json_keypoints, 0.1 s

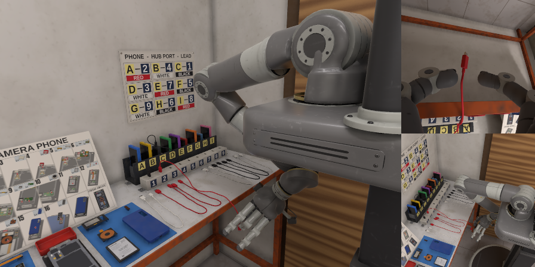R 323 -98 724, 60 22 -77, -25 96 8, 26, tips 0 -26 158, 30 125 157, 0 24 160, -30 125 157. Base. Camera -108 535 1267, 68 -68 -27, -72 -70 -4
{"arm": {"points": [251.5, -124.3, 816.5, 329.0, -120.7, 722.0, 317.3, -76.0, 725.5], "thumb": [0.0, -26.1, 157.6], "index": [30.3, 124.8, 156.5], "middle": [0.0, 23.6, 159.5], "ring": [-30.3, 124.9, 156.8]}, "base": [0.0, 0.0, 0.000]}

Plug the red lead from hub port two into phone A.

{"arm": {"points": [259.6, -142.6, 816.0, 334.3, -124.1, 721.0, 316.0, -81.5, 726.4], "thumb": [0.0, -26.2, 157.6], "middle": [0.0, 23.8, 159.7], "ring": [-30.3, 124.9, 156.9]}}
